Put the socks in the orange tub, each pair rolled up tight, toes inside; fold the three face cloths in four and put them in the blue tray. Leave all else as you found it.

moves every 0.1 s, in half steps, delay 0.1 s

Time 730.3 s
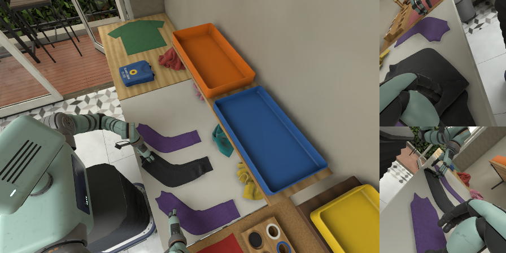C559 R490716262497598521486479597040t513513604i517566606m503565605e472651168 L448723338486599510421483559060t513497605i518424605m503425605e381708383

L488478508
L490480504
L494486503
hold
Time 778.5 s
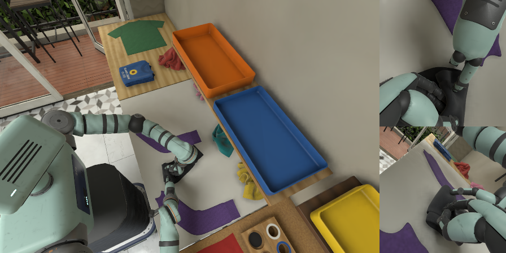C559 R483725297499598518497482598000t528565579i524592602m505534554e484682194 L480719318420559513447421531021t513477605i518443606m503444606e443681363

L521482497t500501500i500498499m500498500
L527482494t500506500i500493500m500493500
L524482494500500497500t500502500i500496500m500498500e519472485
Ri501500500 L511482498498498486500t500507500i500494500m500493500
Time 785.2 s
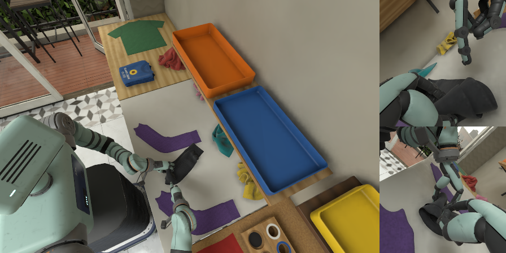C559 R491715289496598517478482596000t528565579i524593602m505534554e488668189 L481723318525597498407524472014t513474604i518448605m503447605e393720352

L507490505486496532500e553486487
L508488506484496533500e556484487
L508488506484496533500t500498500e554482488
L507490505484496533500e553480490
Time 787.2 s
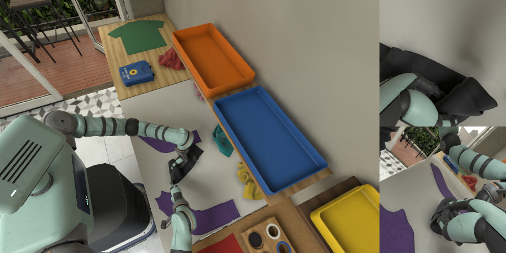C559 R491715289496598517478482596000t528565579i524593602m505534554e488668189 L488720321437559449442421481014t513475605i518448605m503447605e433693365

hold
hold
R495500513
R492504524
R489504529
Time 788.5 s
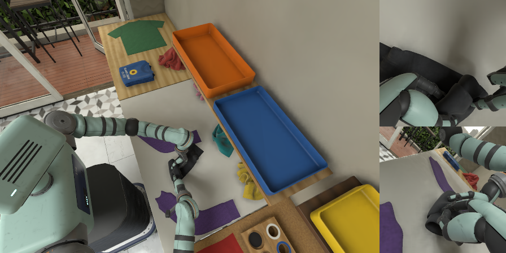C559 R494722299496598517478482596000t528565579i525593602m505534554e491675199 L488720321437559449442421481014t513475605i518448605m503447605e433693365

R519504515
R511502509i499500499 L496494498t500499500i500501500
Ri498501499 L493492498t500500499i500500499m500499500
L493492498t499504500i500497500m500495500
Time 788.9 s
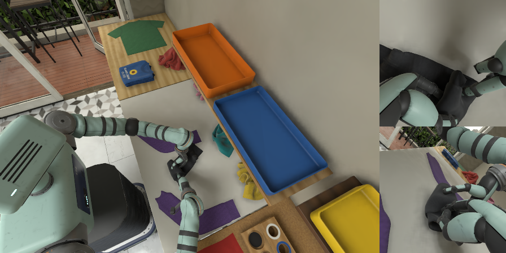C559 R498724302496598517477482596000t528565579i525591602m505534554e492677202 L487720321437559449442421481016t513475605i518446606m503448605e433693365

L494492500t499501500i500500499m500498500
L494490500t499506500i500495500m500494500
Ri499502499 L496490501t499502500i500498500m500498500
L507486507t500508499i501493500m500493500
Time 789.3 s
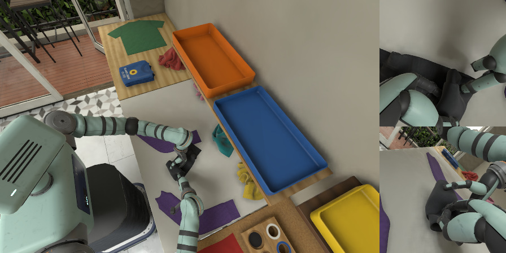C559 R498724302496598517477482596000t528565579i524591602m505534554e491677202 L487719321437559449442421481022t513478605i517443605m503444605e433692366

L516482515t500501500i501498500m500499500
Ri500502500 L520482519t500506500i501493499m500494500
Ri501501500 L519482518501500499500t500501500i500497499m500498500
Ri501500501 L508482509508498488500t500507500i500494500m500492500
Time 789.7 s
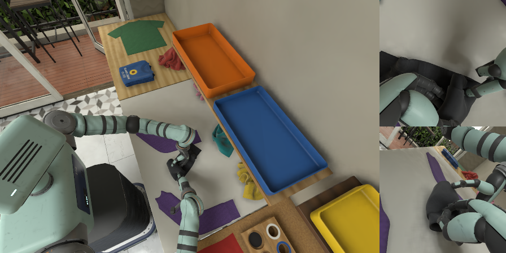C559 R498724302496598517478482596000t528565579i523593601m505534554e492677202 L490716324437559449442421481032t512483605i518437605m503439605e435689367

Ri501499501 L497480500514496477500t500502500i499500501m500498500
L492482497517494474500t500507500i500496501m500494500e483520502
Ri500499500 L492482497517494474500t500502500i499500500m500499500
L490484495515494472500t500507500i500494500m500493500
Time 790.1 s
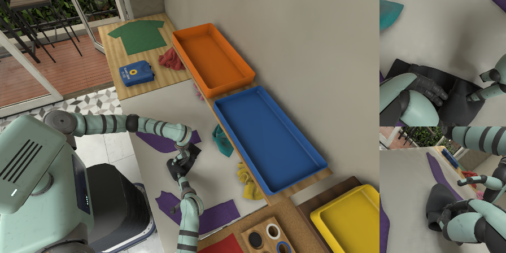C559 R498724302496598517478482596000t528565579i524593602m505534554e492677202 L491713324447571453432432473042t512488605i518433606m503434606e434690368

L490484495517494474500t500502500i500498500m500498500
L492484497517494474500t500506500i500494500m500493500
L493486495517496474500t501503500i500497500m500497500
L489492494517496474500t501505500i500496500m500496500e485522492
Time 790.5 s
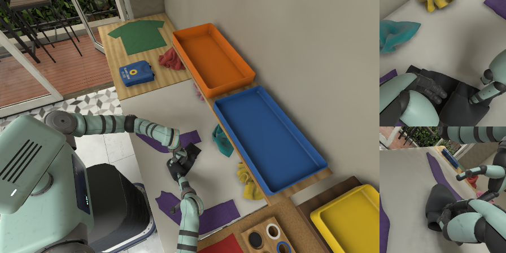C559 R498724302496598517478482596000t528565579i524592602m505534554e492677202 L491710324466586461421451462051t512492605i518429606m503429606e430693370

L486498494518494473500i500497500m500497500e481526491
L485500492518494473500e479524492
L485500492520496474500e482520492
L483502491520496474500t500501500
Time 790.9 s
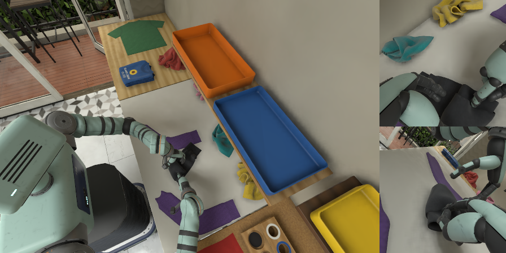C559 R498724302496598517478483596000t528565579i524592602m505534554e492677202 L489710323486595473415474454060t513497605i518424606m503424606e426698369

L483502491518494473500t500501500i500499500m500499500
L485500492518494473500
L485502492520494474500t500501500
L486502491520496474500
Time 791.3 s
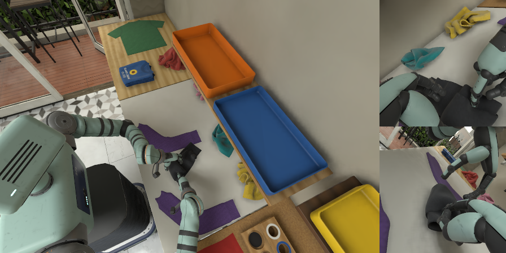C559 R498724302496598517478483596000t528565579i524592602m505534554e492677202 L487711321507599487414499448062t513498605i518423606m503423606e422702368

L486502491518496475500
L490500495511496485500
L494498500503498494500
L499498501
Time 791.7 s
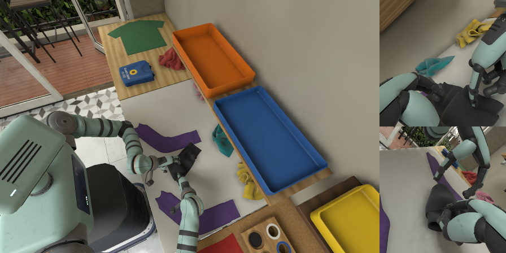C559 R498724302496598517478483596000t528565579i524592602m505534554e492677202 L485712320524597499418520446063t513499605i518423606m503423606e420703367

L499498501
L499498501501500499500t500501500i500499500m500499500
L497504500506498495500
L497510500513494491500t500502500i500498500m500498500
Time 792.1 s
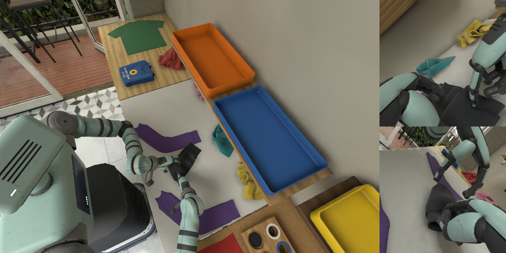C559 R498724302496598517478483596000t528565579i524592602m505534554e492677202 L485712320525597500418521446063t513499605i518423606m503423606e420703368

L497512503516492491500
L497512503517492489500m500498500
L497512500516492488500
L497514500515494489500t500499500m500501500e506498497
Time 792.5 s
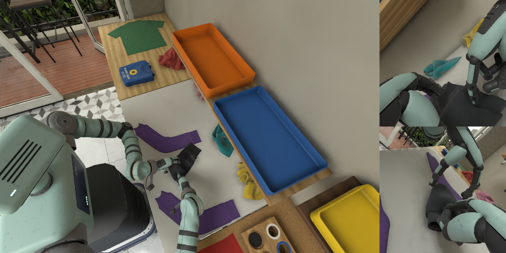C559 R498724302496598517478483596000t528565579i524592602m505534554e492677202 L485715321532594512423533445067t513501605i518421606m503421606e420704366

L500516503510496491500t500497500i500501500
L503518506509498492500t500499500i500500499
L504518504506500492500t500498500i500501500
L503516503505500493500t500493500i500504500m500503499
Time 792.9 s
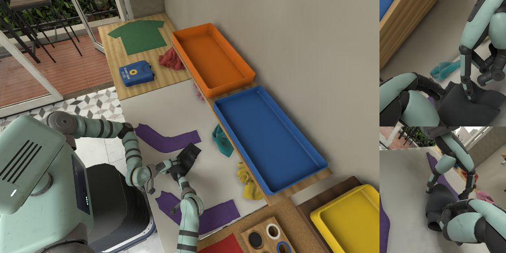C559 R498724302496598517478483596000t528565579i524592602m505534554e492677202 L486719322538590521428543446064t513499605i518422606m503422606e420704366

L500510503t500497500m500504500
L499504501t500498500i500503500m500501500
Lm500502500
L497500500t500497500i500503500m500505500
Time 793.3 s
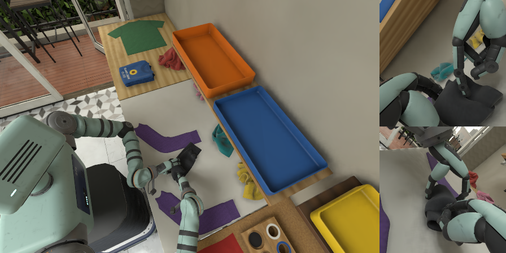C559 R498724302496598517478483596000t528565579i524592602m505534554e492677202 L487722322541588523429547447057t513495605i518426606m503424605e420704367

L499502501
R499496501 L499502501t500495500i500506500m500505500
R500488500 L499502501i500504500m500505500
R502478496 L499504501t499495500i500506500m500505500
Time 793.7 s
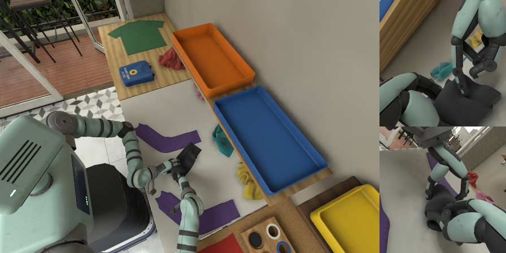C559 R498724302496598517478483596000t528565579i524592602m505534554e492677202 L487722322541588523429546447048t513491605i518430606m503430605e420704367

R503474494 Lm500505500
R502476493500498500500 L499502501t500495500i500507500m500505500
R502480487500494500500 L499502501m500505500
R504482483500490500500 L499504501t500494500i500506500m500505500
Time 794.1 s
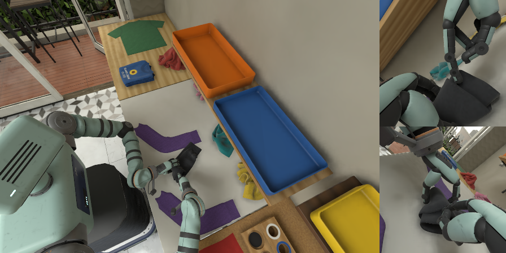C559 R499719301496598517476482596000t528565579i524592602m505534554e492674201 L487723322541588523429546447037t513485605i518436606m503436605e420704367

R505484482500488500500 Li500506500m500505500
R505484479500488500500 L499502501t499496500i500506500m500505500
R504484480500488500500 Lt499496500i500505500m500505500
R504484483500488500500 Lt499496500m500504500
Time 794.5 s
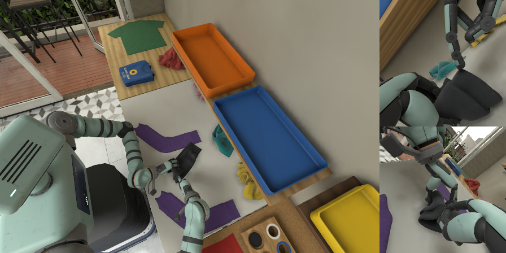C559 R500716296494598517468482593000t528565579i524592602m505534554e492672199 L487724322541588523429546447025t513480605i518442606m503442605e420704367

R502488490 Lt500494498i500506498m500502499
Lt501488496i500511497m500504498
Lt501484495i500513496m500506498
hold
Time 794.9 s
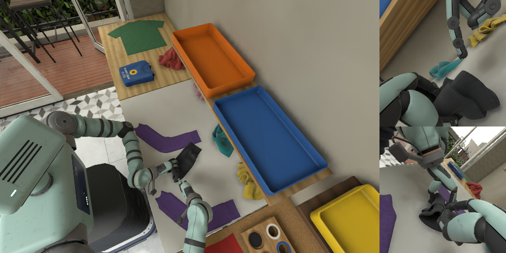C559 R501714294494598517464482592000t528565579i524592602m505534554e492670197 L487724322541588523429546447015t513474603i518448605m503445604e420704367

Li499509497
Lt501492498i499507498m500502499
Lt501495499i499506499m500502500
L497498503t500496499i500505499m500501500
Lt500501501i500502500m500500501
hold
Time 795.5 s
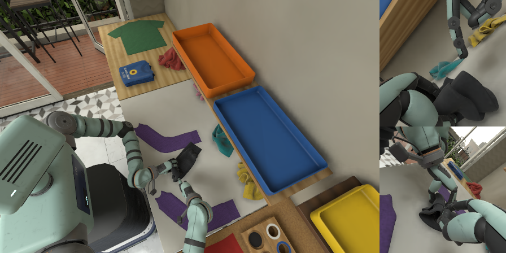C559 R501714294494598517464482592000t528565579i524592602m505534554e492670197 L487724322541588523429546447014t513473603i518448605m503446605e420704367

hold
Lt500499500
hold
L499498501499500501500
L499496501493500507500
L500492503485500513500e504492507
L501490504484500518500
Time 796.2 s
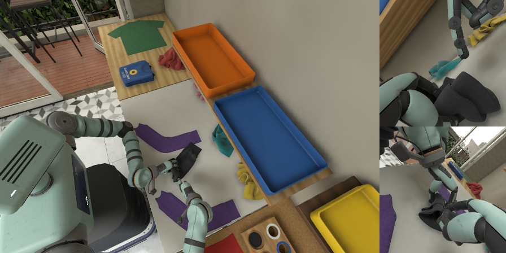C559 R501714294494598517464482592000t528565579i524592602m505534554e492670198 L487724322538590521428544446017t513476605i518448606m503446606e420704367

L501490504484500518500t500499500
L501490504482500516500
L501490504482500519500
L503490503479502522500e506494503
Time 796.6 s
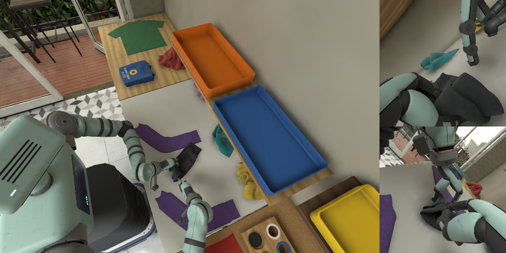C559 R501714294494598517464482592000t528565579i524592602m505534554e492670198 L487722323526596509423526442017t513477605i518448606m503446606e420703368

L504490504476502524500m500501500e508492503
L504488507475502526500e508494500
L503490506475502526500e509496498
L503490506476502527500e511494498
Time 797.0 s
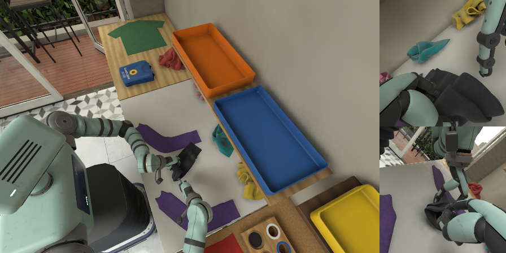C559 R501714294494598517464482592000t528565579i524592602m505534554e492670197 L488721323508599492420501440017t513477605i518448605m503446606e421703368

L503490506476502527500e511490498
L503490506475502526500e513488499
L504490504475502526500
R497498500 L503494506475502526500
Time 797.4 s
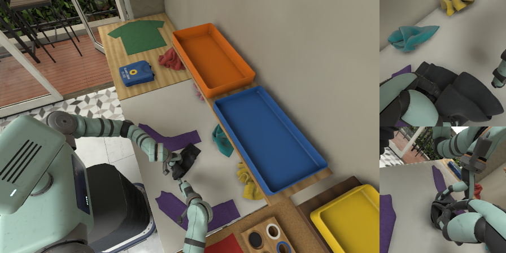C559 R501714294494598517464482592000t528565579i524592602m505534554e492670197 L488719324487596474422474444017t513477605i518448605m503447606e423701367

L503498506475502526500
L503500506475502526500
L503502506475504526500
L503502506475504526500
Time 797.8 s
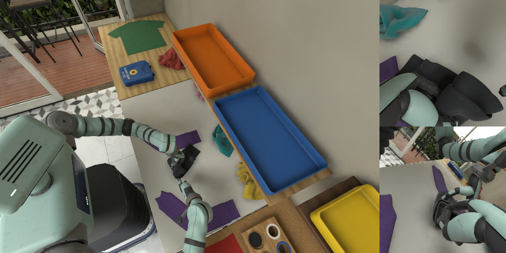C559 R501714294494598517464482592000t528565579i524592602m505534554e492670197 L489719324468584457429448453017t513477605i518448605m503447606e426698368

L504500504475504526500
L504502504475504526500e519488491
L501502504478502523500
L499500501487502515500
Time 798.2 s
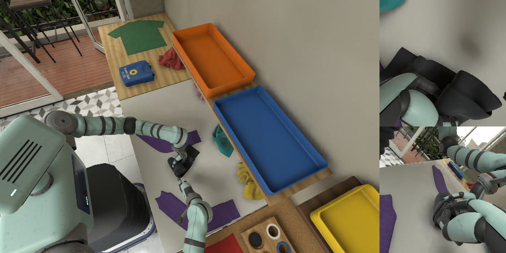C559 R501714294494598517464482592000t528565579i524592602m505534554e492670197 L489720324450566444440427467017t513477605i518448605m503447606e430695368

L499496501
hold
hold
hold
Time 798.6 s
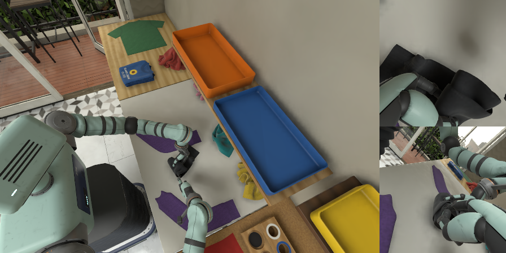C559 R501714294494598517464482592000t528565579i524592602m505534554e492670197 L490720325446559440445421472017t513477605i518448605m503447606e431693368

hold
R487500512
R476504524
R472506528
R475508529
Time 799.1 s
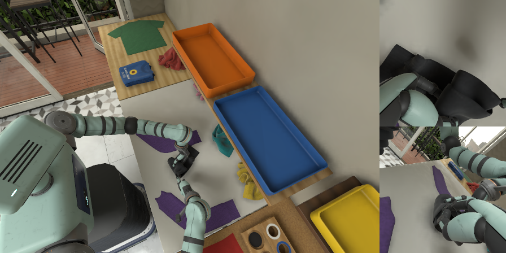C559 R499715297493598517464482592000t528565579i524592602m505534554e492671199 L490720325446559440445421472017t513477605i518448605m503447606e431693368

R486516526
R500524521
R508520517
R513512515
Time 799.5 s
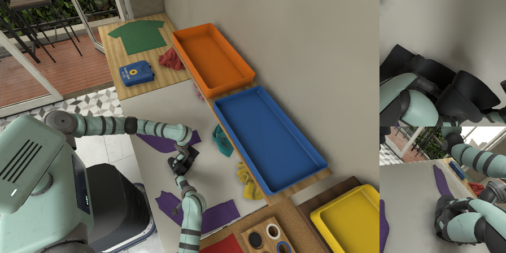C559 R496719302493598517464482592000t528565579i524592602m505534554e493675204 L490720325446559440445421472017t513477605i518448605m503447606e431693368

R513506515
R512506516
R515506516
R513506515
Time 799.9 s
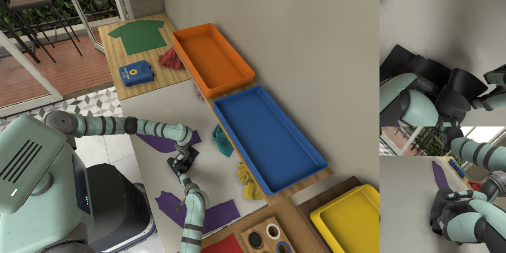C559 R499722306493598517464482592000t528565579i524592602m505534554e494677208 L490720325446559440445421472017t513477605i518448606m503447606e431693368

R508502509 L496494498i500501500
L494492497t499499500i500500499m500498500
R499498501 L493492495t499503500i500496500m500495500
Ri498502499 L493490495t499500499i500500499m500498499
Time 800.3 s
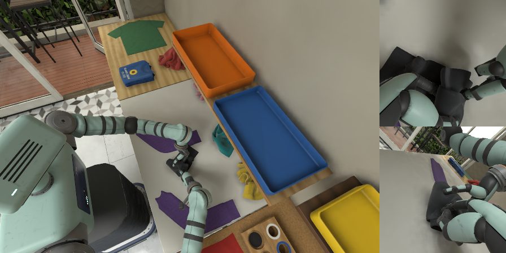C559 R502723307493598517464482592000t528565579i525591602m505534554e494678210 L489719325446559440445421472019t513477605i518444606m503446606e431693368

Ri498503499 L493490498t499505499i500496499m500494500
L496490501t499501499i501500499m500499500
L504486507t499507499i501495499m500493500
Ri499503499 L513482515t500503500i501498500m500497500
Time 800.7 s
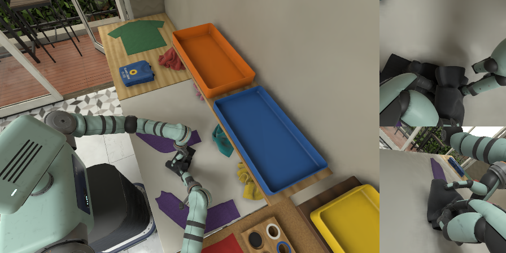C559 R502723307493598517464482592000t528565579i524592602m505534554e494678210 L489718324446559440445421472028t513481604i517439605m503441605e431693369

L519480521t500507501i500492500m500492500
L517480522501498499500t500503501i500496500m500497500
L508482512509498489500t500506500i500491499m500493500e501498499
Ri501499500 L497482500517496480500t500502500i500499500m500498500e492512500
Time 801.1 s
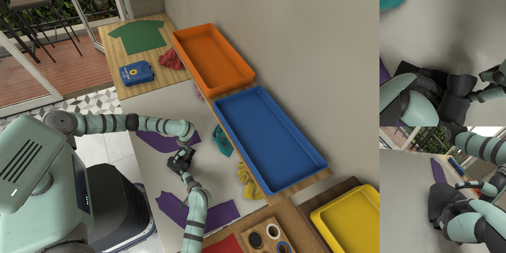C559 R502723308493598517464482592000t528565579i523594601m505534554e494678210 L493715328446559440445421471041t512487605i518433605m503435605e434689370

Ri501498501 L492482494519494477500t500506500i500496500m500494500e487512504
L490482495519494477500t501502500i500501501m501498500e488510505
L492482497519494477500t501506500i500496500m501494500e489508502
L493484495521494475500t500502500i500499500m500498500e493508501
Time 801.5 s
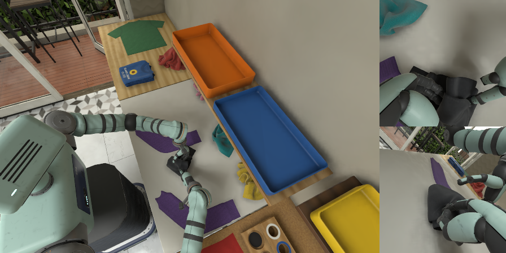C559 R502723308494598517464482592000t528565579i524593602m505534554e494678210 L492712328459575448435436459049t512491605i518429605m503430605e431691371

L493484493521496475500t500506500i500495500m500495500e493508501
L492486494519496477500t500503500i500498500m500497500e494508500
L490490492522494477500t500504500i500497500m500496500e492508497
L488496492522494477500i500498500e492512494
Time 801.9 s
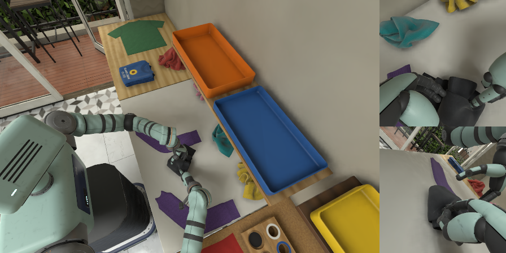C559 R502723308494598517464482592000t528565579i524592602m505534554e494678210 L492709327477588459426456448058t513496605i518425605m504425605e429693372

L486500491522496477500e490516492
L486502491522494477500t500502500i500498500m500499500
L488500490524494476500m500499500
L488500490524496476500m500499500
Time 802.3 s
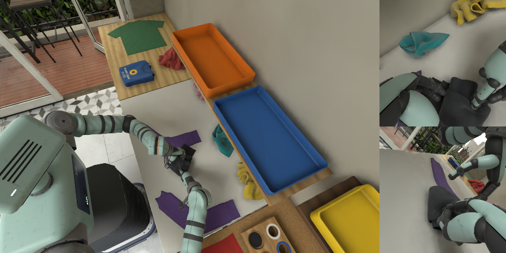C559 R502723308494598517464482592000t528565579i524592602m505534554e494678210 L490710326495597475423480439062t513498605i518423605m504423605e427696371

L486502491522496477500m500499500
L486502491522494477500t500501500i500499500m500499500
L488502490524494476500m500499500
L488502490522496477500
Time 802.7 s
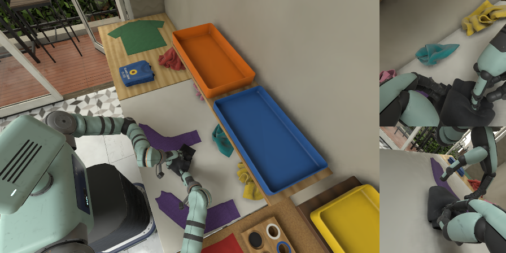C559 R502723308494598517464482592000t528565579i524592602m505534554e494678210 L489711325514599492424505435065t513499605i518422605m503422605e425699369

L490500495513498488500
hold
hold
hold
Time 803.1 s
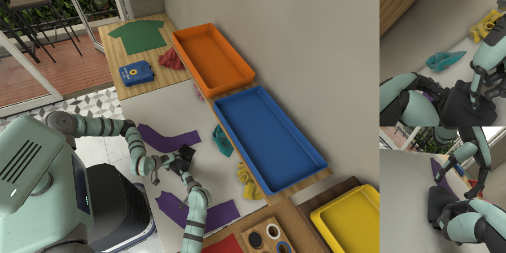C559 R502723308494598517464482592000t528565579i524592602m505534554e494678210 L488711324524597503427520435066t513500605i518421605m503422605e424700367

hold
L499504501506492497500t500501500i500499500m500498500
L501512504513482496500t500503500i500497500m500497500e489528458
L501514504516480496500e483536448
L500514506517480495500t500503500i500497500m500497500e485530454
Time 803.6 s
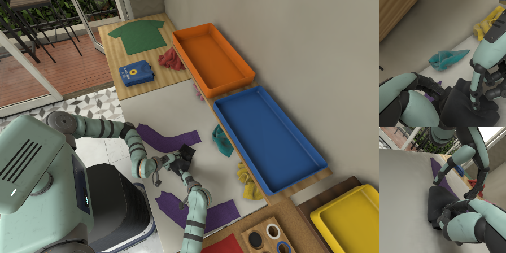C559 R502723308494598517464482592000t528565579i524592602m505534554e494678210 L488713324525596509432524431068t512501605i518420605m503420605e423703363

L501516507517480495500e489522458
L501516507514482495500t501500500i499500500m500499500e489518464
L500516506512488495500t500499500e494508484
L500518506509496495500t500498500i500502500m500502500e498500504
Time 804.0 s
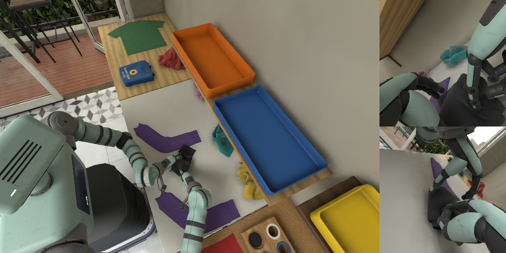C559 R502723307494598517464482592000t528565579i524592602m505534554e494678211 L489717326526594524443534425074t513504605i518417605m503418605e419709353

L503518506507500493500t500498500i500502500m500501500e499498511
L503516506506500495500t500492501i500506501m500503500
Lt500498500i500502500m500501500
L499500501501500499500t500501500i500499500
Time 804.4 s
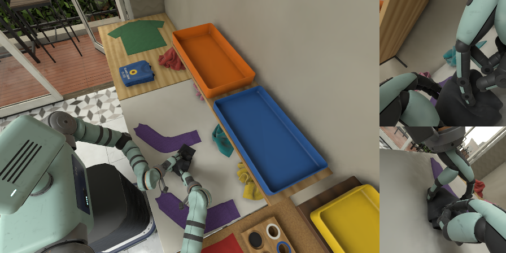C559 R502723308494598517464482592000t528565579i524592602m505534554e494678211 L490721327529591530446541427068t513501605i518421606m503419605e419710354

Lt500501499i500500499m500502500
L499500501t500499500i500501500m500501500
Lt500491501i500506501m500503500e496502498
Lt500484500i500510501m500506500
